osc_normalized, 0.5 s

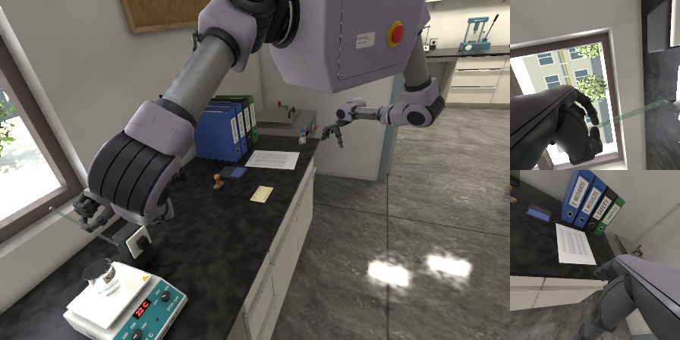R 387 -400 184, 0 0 -100, 100 0 0, 96, tips 15 -12 123, 26 106 124, 5 106 125, -16 106 122, -40 102 103. L 234 661 342, -17 89 -43, -95 -27 -16, 0, tips 15 -36 108, 21 -53 109, 5 -45 63, -12 -42 56, -28 -40 51. Base. Camera -444 495 758, 76 -40 -51, -52 -85 -10

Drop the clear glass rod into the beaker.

[0.000, 0.000, 0.000, 0.000, 0.000, 0.000, -1.00, 0.000, 0.000, 0.000, 0.000, 0.000, 0.000, 0.000, 0.000, 0.000, 0.000, 0.000, 0.000, 0.000, 0.000, 0.000, -0.107, 0.294, -0.054, 0.138, -0.053, 0.133, 0.99, 0.000, 0.000, 0.000, 0.000, 0.000, 0.000, 0.000, 0.000, 0.000, 0.000, 0.000, 0.000, 0.000, 0.000, 0.000, 0.000, 0.000, 0.000]
